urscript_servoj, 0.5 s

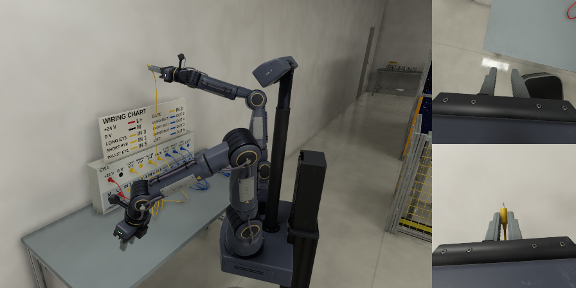R joints -37 10 -22 69 -84 16 64, 621 -237 735, 98 -6 18, -6 -100 0, 12. L joints 33 1 3 106 -3 47 -43, 407 409 254, 36 -7 -93, -20 -98 0, 26. Torso joints 531. Base. Camera -49 1029 890, 24 -90 -37, -96 -27 2
servoj([-0.6498, 0.1758, -0.3859, 1.2002, -1.4653, 0.2757, 1.1206]) # right
rq_move(228) # right
servoj([0.5680, 0.0154, 0.0577, 1.8555, -0.0535, 0.8149, -0.7551]) # left
rq_move(196) # left
set_torso([0.531])
set_base([0.000, 0.000, 0.0000])

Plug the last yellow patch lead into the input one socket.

rq_move(255) # right
